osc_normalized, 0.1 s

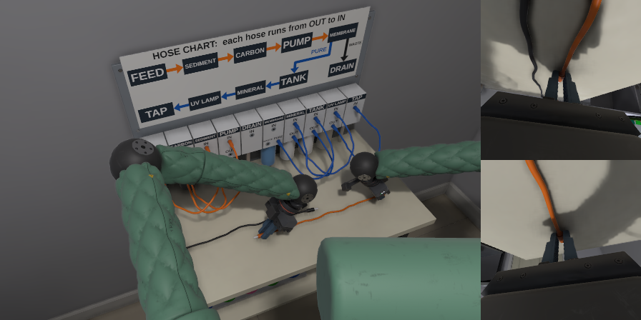R 632 -460 796, 2 -50 -87, 100 6 0, 11. L 601 -22 796, -4 58 -81, -100 -6 0, 11. Camera -40 217 1827, 68 -18 -71, -28 -96 -3

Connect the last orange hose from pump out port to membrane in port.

[0.004, 0.008, 0.080, 0.003, -0.018, 0.053, 0.99, 0.028, -0.003, 0.058, 0.006, 0.023, -0.044, 1.00]
